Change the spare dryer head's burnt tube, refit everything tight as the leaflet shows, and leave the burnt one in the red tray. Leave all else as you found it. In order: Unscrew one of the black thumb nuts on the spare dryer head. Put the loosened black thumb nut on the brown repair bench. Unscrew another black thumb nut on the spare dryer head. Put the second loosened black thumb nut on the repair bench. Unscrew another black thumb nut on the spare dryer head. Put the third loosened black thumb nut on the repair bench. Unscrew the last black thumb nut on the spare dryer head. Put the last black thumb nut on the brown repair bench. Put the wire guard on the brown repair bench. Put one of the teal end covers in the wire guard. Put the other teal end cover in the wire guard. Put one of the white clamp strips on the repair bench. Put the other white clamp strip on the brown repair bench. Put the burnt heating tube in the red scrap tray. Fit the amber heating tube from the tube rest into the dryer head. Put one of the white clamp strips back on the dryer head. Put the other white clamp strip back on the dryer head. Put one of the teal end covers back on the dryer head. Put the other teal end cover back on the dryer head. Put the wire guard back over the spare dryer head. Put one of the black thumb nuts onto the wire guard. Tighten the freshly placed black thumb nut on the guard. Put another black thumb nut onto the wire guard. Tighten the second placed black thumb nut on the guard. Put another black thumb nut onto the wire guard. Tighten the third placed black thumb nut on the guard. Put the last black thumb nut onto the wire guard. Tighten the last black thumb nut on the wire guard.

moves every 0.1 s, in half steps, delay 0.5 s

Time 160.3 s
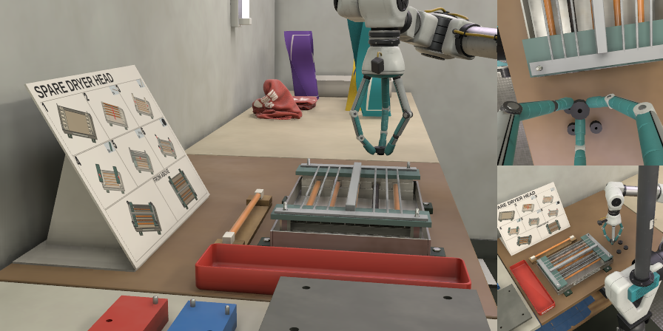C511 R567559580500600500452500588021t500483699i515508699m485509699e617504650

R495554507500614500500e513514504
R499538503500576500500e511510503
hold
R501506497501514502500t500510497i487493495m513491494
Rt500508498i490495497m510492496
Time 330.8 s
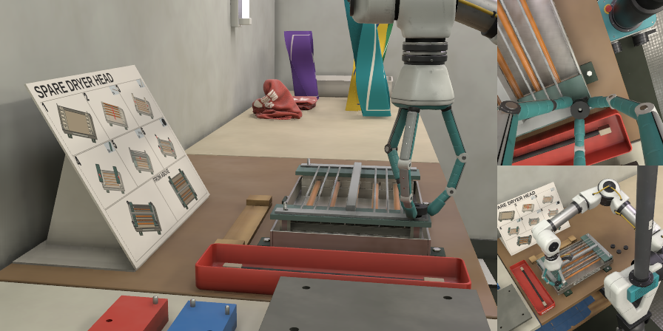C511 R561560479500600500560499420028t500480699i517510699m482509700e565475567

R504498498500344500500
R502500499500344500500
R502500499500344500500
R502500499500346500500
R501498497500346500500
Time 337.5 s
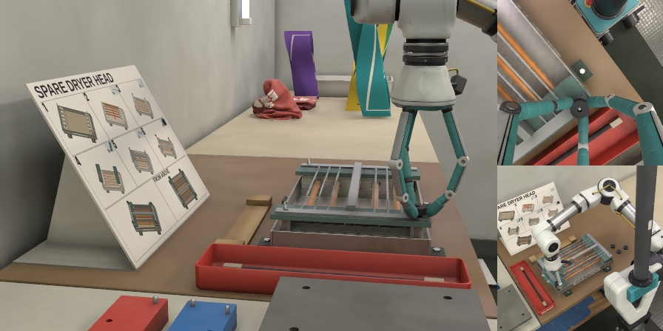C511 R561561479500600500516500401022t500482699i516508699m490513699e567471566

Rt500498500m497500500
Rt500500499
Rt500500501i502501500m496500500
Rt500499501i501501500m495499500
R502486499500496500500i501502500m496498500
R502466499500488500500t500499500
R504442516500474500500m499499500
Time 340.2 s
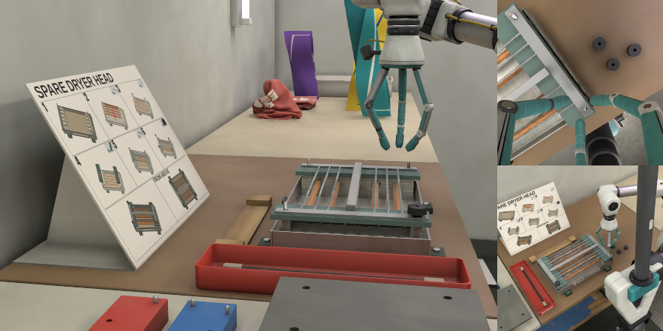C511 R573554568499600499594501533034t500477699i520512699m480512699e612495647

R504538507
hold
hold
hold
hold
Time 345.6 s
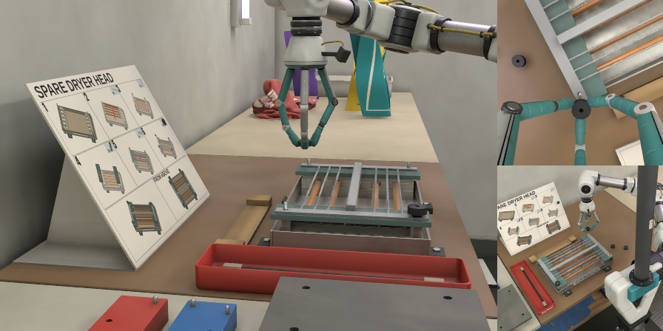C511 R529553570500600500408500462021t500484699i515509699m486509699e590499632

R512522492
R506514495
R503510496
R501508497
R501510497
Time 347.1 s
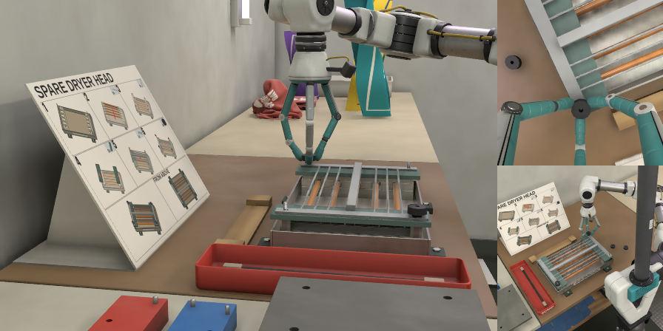C511 R531560569500600499409500458021t500484699i516509699m486509699e591503633

R501500497500578500500i481491493m516492494
R501500497502608499500
R501500497502632499500e504494503
R501500497500648500500
R500500500500656500500
R500500500500658500500i480493493
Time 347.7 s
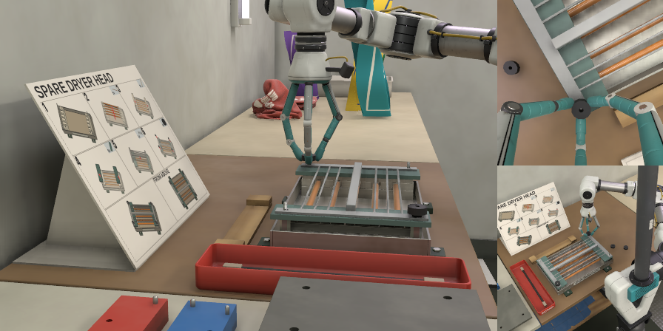C511 R531560569500600499403500475021t500484699i516508699m486509699e591503633

R500498500500658500500e503492501
R500498500500656500500
R500498500500656500500
R500498500500658500500
R500498500500658500500e503492501
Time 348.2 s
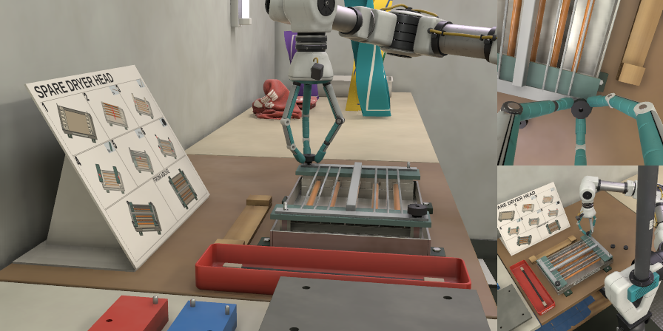C511 R531560569500600499424500565021t500483699i516508699m486509699e591502633

R501498502500658500500
R501498502500658500500
R501498502499658498500
R503498501501658497500e503490501
R503498501501656497500t501512496i482491493
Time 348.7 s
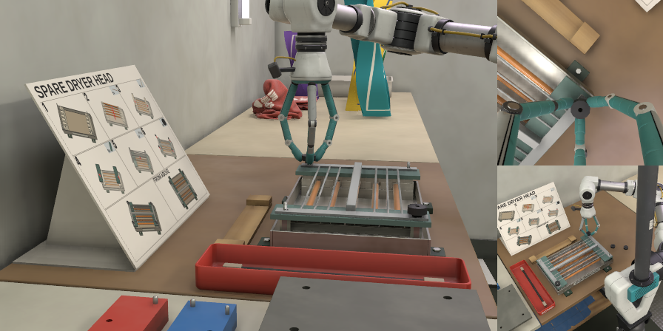C511 R531560569500600499525501597021t500483699i515508699m486508699e591500633

R503498501502656499500
R503498501500656500500
R503498501500658500500e503492501
R504498500499658498500
R504496498499658498500
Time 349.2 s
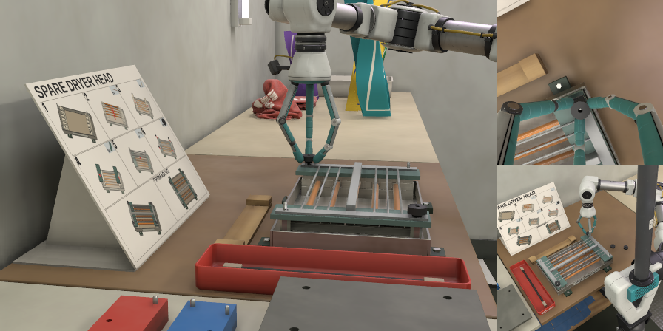C511 R531560569500600499598500520021t500483699i514509699m485508699e592498633

R504496498499658498500e502488499
R504496498502656499500
R504496498502656499500i483489493m518493494
R504496498500648500500
R502496499500606500500
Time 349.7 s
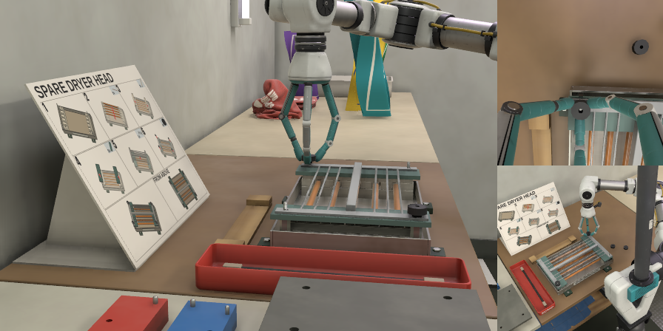C511 R531560569500600499561500420021t500484699i514509699m484508699e592496634

R502496499500558500500
R501496497
hold
Rt501510497i481491493m516490494
hold
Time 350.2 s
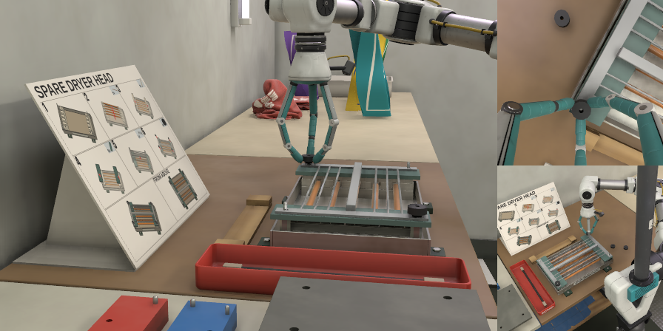C511 R531560569500600500451500413021t500484698i516509699m486510699e593494633

R503496496500496500500t500505499i490496497m508495498
R501496497500490500500t500501500i500499500m500501500
R501496497500468500500t500499500i501500500m500501500
R501498497500436500500t500499500i502500500m499501500
R503498496500402500500t500498500i502500500m499502500e501504502
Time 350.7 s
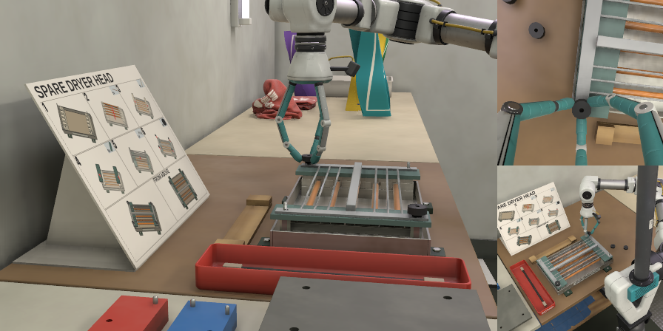C511 R531560569500600500443500418021t500484699i516509699m486509699e593494633

R503498496500374500500t500497500i502501500m499502500
R502498495500358500500i502501499m499502499
R502498495501348502500t500497500i501501500m498501500
R500498496501346502500m498500500
R503498496500344500500t500498500m498500500
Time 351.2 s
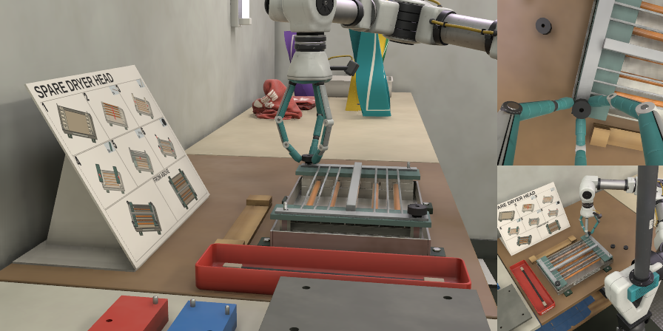C511 R531560569500600499463499407026t500482699i518510699m483510700e592494633

R501498497500344500500e497508499
R501498497500344500500t500499500m499500500
R501498497501344502500
R503496496501344502500
R503498496500344500500
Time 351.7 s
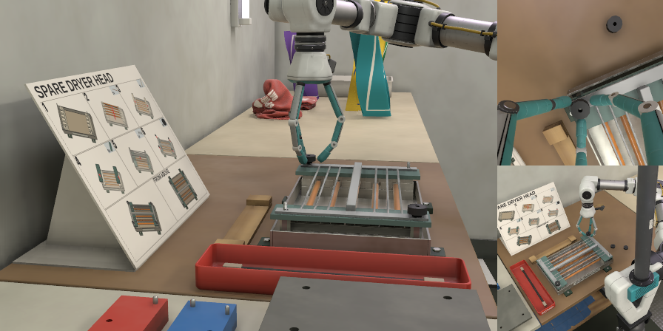C511 R531560569500600499561500421032t500478699i520511699m482512699e592497633

R503498496500346500500e501508502
R501498497500346500500
R502496499500344500500
R502498499500344500500
R501498497500344500500
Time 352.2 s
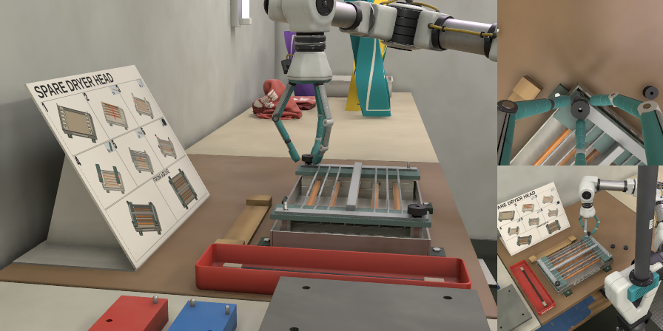C511 R531560569500600500595500531033t500477699i520511699m480512699e591498633

R501498497500344500500
R501496497500344500500e501506502
R501498497500344500500
R501498497500346500500
R504498498500346500500
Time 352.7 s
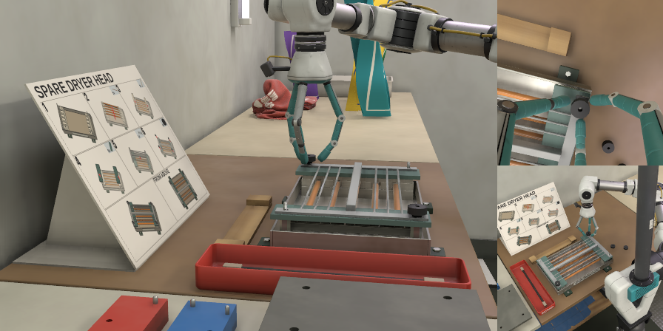C511 R531560569500600500525500597033t500477699i520511699m480512699e591500633

R504498498500344500500
R502498499500344500500e505504504
R501498497500344500500
R501498497500372500500
R501498497500418500500
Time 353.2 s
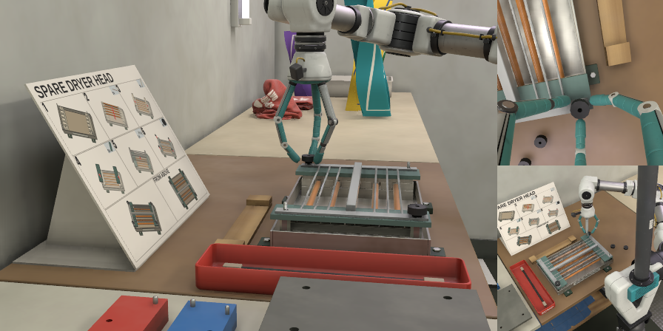C511 R531560569500600500424500565033t500477699i520511699m480512699e590501633

R501498497
hold
hold
hold
R501498497500502500500t500502500i498499500m502498500
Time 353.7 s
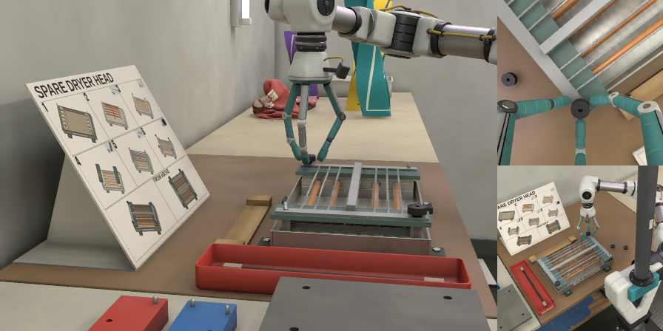C511 R531560569500600500406500467033t500477699i520511699m480512699e591502633

R501498497500506500500t500504500i496498500m503497500
R501498497500514500500i496498500m503497500
R503496496500524500500t500504500i496498500m504498500
R503496496500548500500t500504500i496498500m504498500
R503498496500576500500t500499500i496498500m500501500
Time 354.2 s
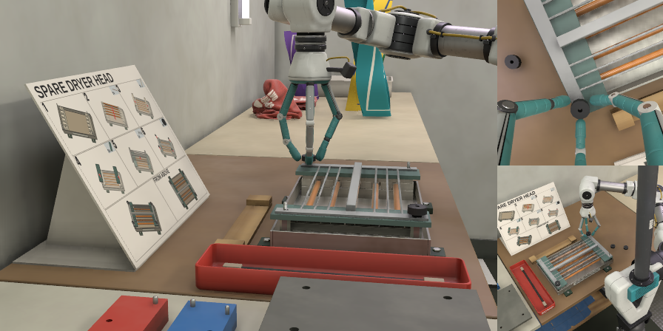C511 R531560569500600500409500458033t500477699i520511699m481512699e590502633

R501498497500608500500t500503499i495498498m504496498
R501498497500632500500t500508497i489494495m511492495e504494503
R502498499500646500500t500510497i488495495m512491495
R502498499500652500500i488497496m511491496
R502496499500654500500t500510497i486497496m512490496
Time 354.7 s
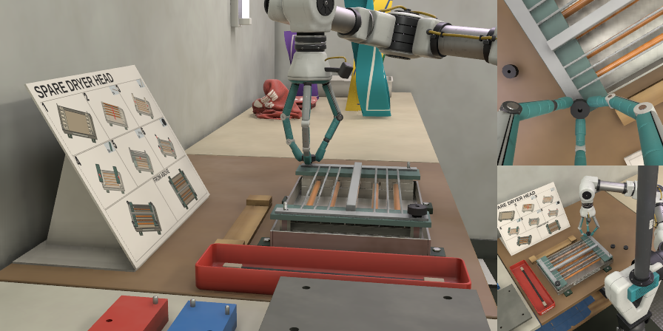C511 R531560569500600500402500481025t500481699i516509700m484510700e590502633

R502496499502656499500t500511497i484496495m513489495
R502496499502656499500t500513496i482495494m515488494e503492501
R504496498500656500500
R504496498500656500500i482496494
R504498498500656500500t500512496m515487494
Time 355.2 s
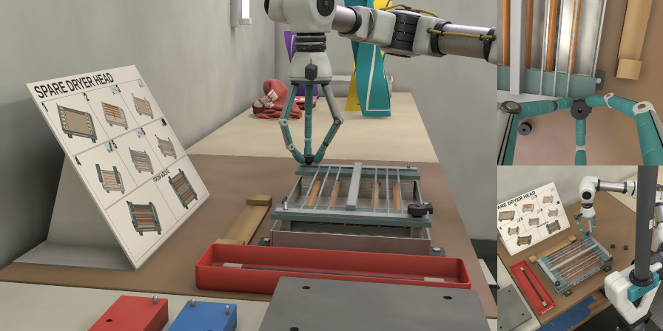C511 R531560569500600500432500573022t500482699i515506699m485510699e591501633

R504496498500656500500e503492501
R504496498500656500500
R503496496500656500500
R503498496502656499500
R503496496502656499500e503488501
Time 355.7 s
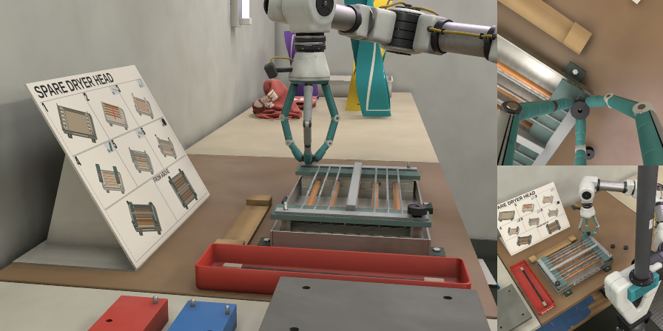C511 R531560569500600500536500593021t500483699i515506699m485509699e591500633

R503496496502656499500i482497494m515487493
R503496496500656500500
R503498496500656500500
R502496495500654500500
R502496495500654500500e503492501
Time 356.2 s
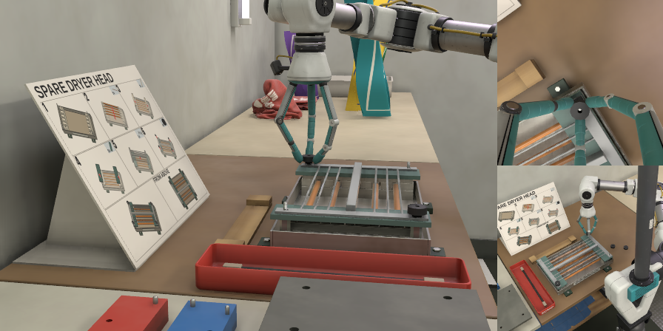C511 R531560569500600500600500508021t500483698i514507699m485509699e591498633

R500496496500656500500
R500496496500656500500
R500496496500656500500
R500496496500648500500e505488502
R498496496500606500500
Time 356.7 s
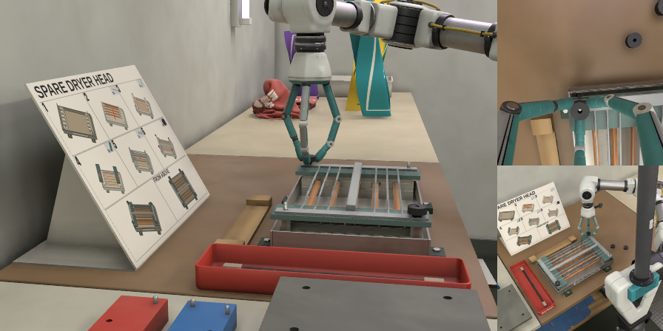C511 R531560569500600500551499414021t500483698i514508699m484509699e592496633

R499496498500560500500
hold
hold
hold
hold
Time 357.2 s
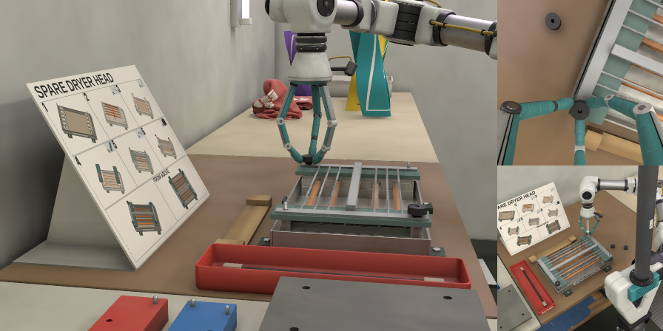C511 R531560569500600499451500413021t500483698i514508699m484509699e592494633

R499496498503492501500t500506498i491498497m508493497
R499496498503480501500t500499500i500500501m500500501
R499496498500450500500i501500500m499500500
R499498498500418500500t500499500i501501500m499501500
R500498500500386500500t500499500i501501499m499501499
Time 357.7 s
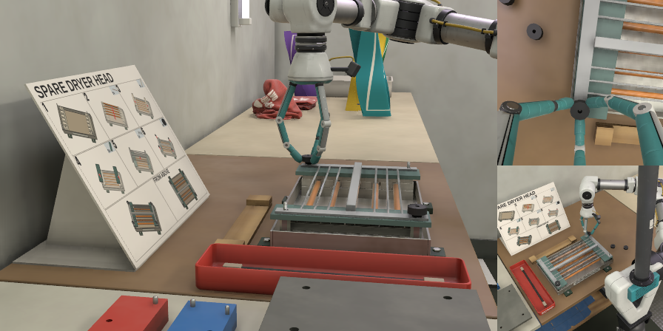C511 R531560569500600499442499418021t500483698i514508699m484509699e592493633

R501498497500364500500t500498500i502501500m498502500
R503498496500352500500i502500500e502508504
R504498498500346500500i501499499
R502498499501344502500t500499500i502501500m499501500
R501498497501344502500t500499500
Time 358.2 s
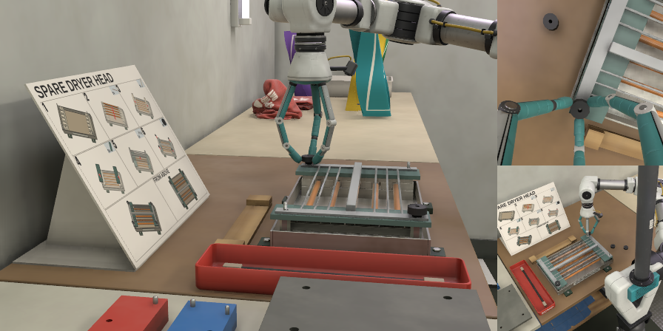C511 R531560569500600500479500402026t500481699i516510699m482509699e592495633

R501498497500344500500t500498501i502502501
R501498497500344500500
R501496497500344500500
R503498496500344500500e501506502
R503498496501344502500
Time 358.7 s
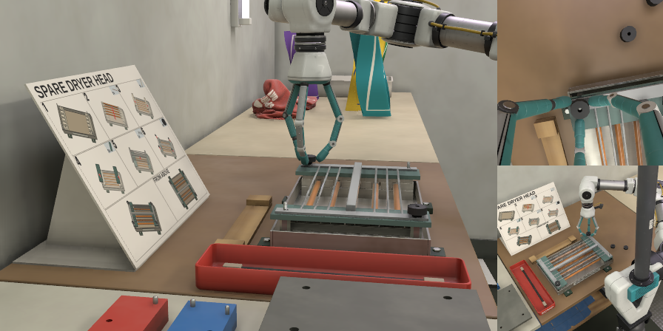C511 R531560569500600500577500436031t500478699i519510699m480511699e592496633

R501498497501344502500
R502496499500344500500
R502498499500346500500
R501498497500346500500
R503498496500344500500e501508502
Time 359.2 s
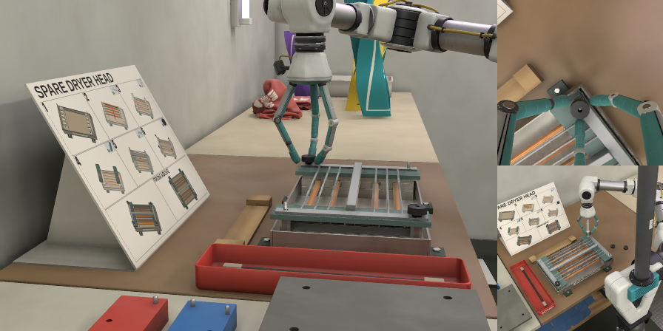C511 R531560569500600500591500542033t500477700i520512700m480511699e591498633

R503496496500344500500m500501500
R501498497500344500500
R501498497500344500500
R502498499500344500500
R502498499500344500500e505504504
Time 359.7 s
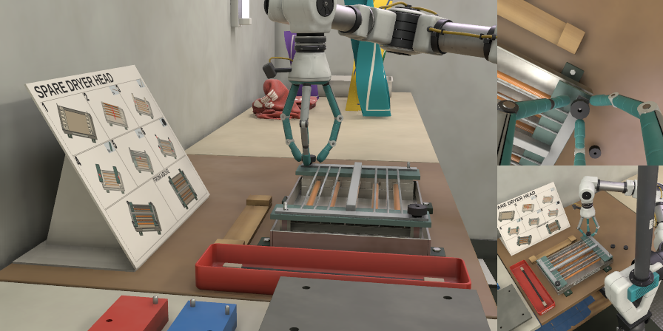C511 R531560569500600500503500600033t500477700i520512700m480511699e591501633

R501498497500344500500
R501498497500346500500
R501498497500354500500
R501498497500394500500
hold
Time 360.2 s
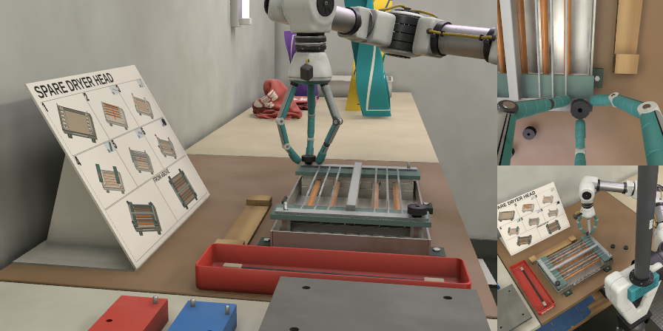C511 R531560569500600500411500546034t500477700i520512700m480512699e591502633

hold
hold
R503496496500498500500
hold
hold
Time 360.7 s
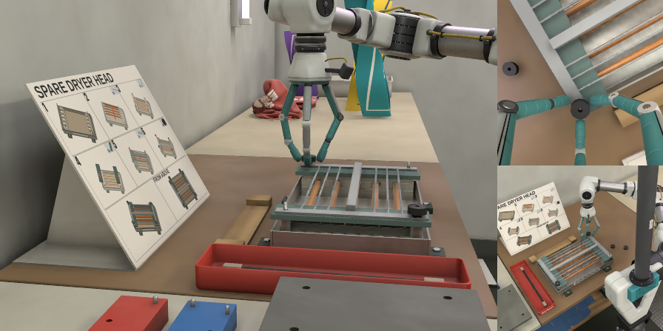C511 R531560569500600500409500459034t500477700i520512700m480512699e590503633

R502498499500502500500t500505500i496497500m504497500
R502498499500506500500
R502498499500514500500t500506500i495497500
R501498497500524500500t500505500i495498500m504498500
R501498497503548501500t500501500i498499500m501499500
R501498497503574501500t500506498i492496497m508495497
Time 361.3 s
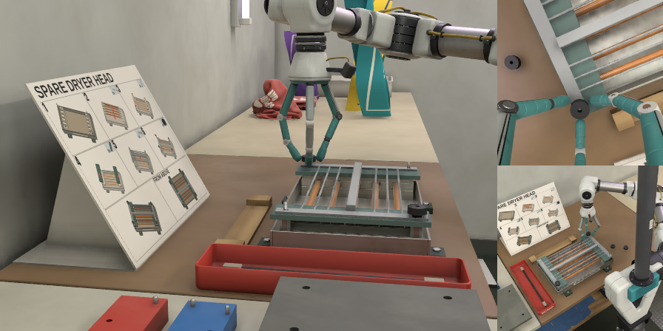C511 R531560569500600499409500458032t500478700i519511700m481512699e590503633

R501498497500606500500t500511496i485492494m513491495e504494503
R501498497500632500500t500515494i481491492m517489493
R501498497500648500500t500514495m516490494
R501498497500654500500
R501496497500654500500
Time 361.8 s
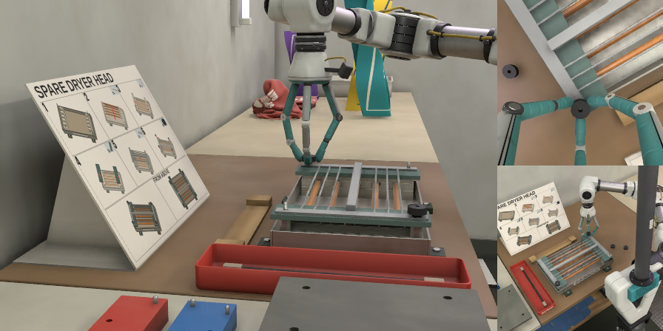C511 R531560569500600500402500481024t500482700i516508700m484510700e590503633

R501496497500656500500m516492494e504494503
R501496497500656500500
R501496497501656502500
R502498499501656502500
R502498499500656500500e503492501
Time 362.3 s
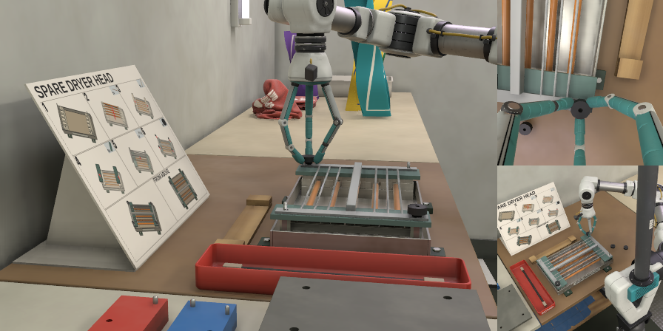C511 R531560569500600500432500573021t500483699i515508699m485508699e590502633

R502498499500656500500
R502496499500656500500
R502496499500656500500
R502496499500656500500e503490501
R502498499500656500500
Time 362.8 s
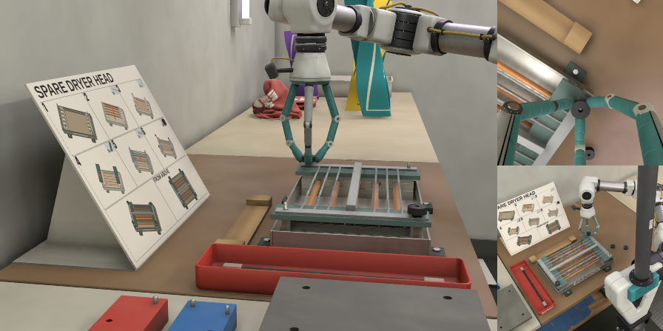C511 R531560569500600500536500593021t500483699i515508699m485508699e591500633

R504496498502656499500
R504498498500656500500
R503498496500656500500
R504496498500656500500e502490499
R503496496500656500500
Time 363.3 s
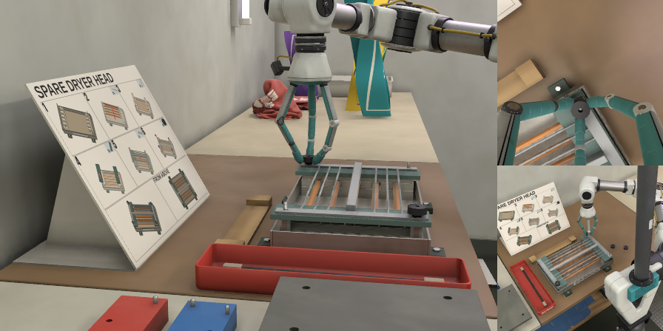C511 R531560569500600500600500508021t500484699i515508699m485509699e591498633

R503496496500656500500
R503498496500656500500
R503496496500654500500e502488499
R503496496500646500500
R503496496500606500500
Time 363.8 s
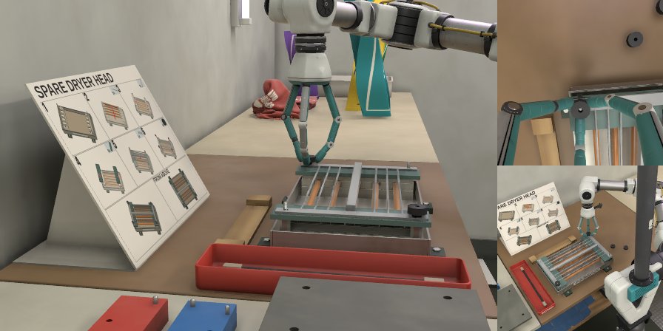C511 R531560569500600500551500414021t500484699i515508699m485509699e592496633

hold
hold
R501496497500506500500
R501496497500502500500
hold
